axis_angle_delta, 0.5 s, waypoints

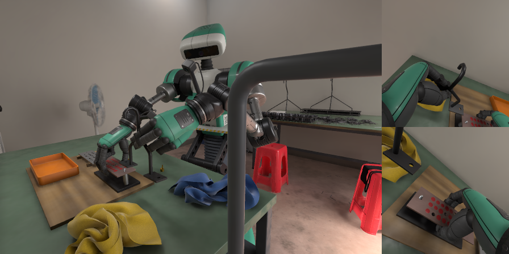R 651 32 42, 9 -2 -100, 99 -14 9, 32, tips 15 21 124, 23 71 125, 6 64 125, -10 42 56, -22 41 51. L 689 219 169, 27 -81 -52, -95 -32 1, 0, tips 14 -40 124, 24 -48 125, 6 -48 125, -10 -43 56, -22 -42 51. Base. Camera 948 573 286, -77 -60 -21, -61 79 -4

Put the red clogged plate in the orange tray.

right position: 0.5 -1.3 4.9; gripper: 1.5; thumb: 0.0 1.3 -0.2; index: -0.1 -0.8 -0.1; middle: 0.0 -0.7 -0.2; ring: 0.0 0.2 -0.1; little: 0.0 0.1 0.0
left position: -0.1 0.0 0.1; thumb: 0.3 -1.3 -0.4; index: -0.3 0.7 -0.3; middle: -0.1 0.5 -0.3; ring: 0.0 0.0 0.0; little: 0.1 0.0 0.1
base: 0.0 0.0 0.0
